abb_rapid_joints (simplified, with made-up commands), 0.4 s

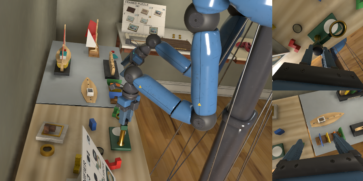R joints -21 0 115 2 -81 163, 514 -43 228, 51 23 -83, 58 -80 14, 94. L joints 4 -23 129 0 -106 168, 284 231 153, -1 0 -100, -14 -99 0, 31. Torso joints 788. Base. Camera -249 1132 895, 43 -76 -49, -81 -56 17
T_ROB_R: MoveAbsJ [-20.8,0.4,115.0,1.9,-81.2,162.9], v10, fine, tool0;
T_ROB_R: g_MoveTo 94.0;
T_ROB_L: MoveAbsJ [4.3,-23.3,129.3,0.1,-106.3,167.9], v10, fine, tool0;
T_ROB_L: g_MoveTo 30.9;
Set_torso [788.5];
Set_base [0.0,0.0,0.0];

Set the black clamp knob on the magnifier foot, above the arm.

T_ROB_L: MoveAbsJ [4.1,-23.6,129.4,-0.1,-105.8,144.9], v10, fine, tool0;
T_ROB_L: g_MoveTo 0.1;
Set_base [0.0,-0.1,0.0];
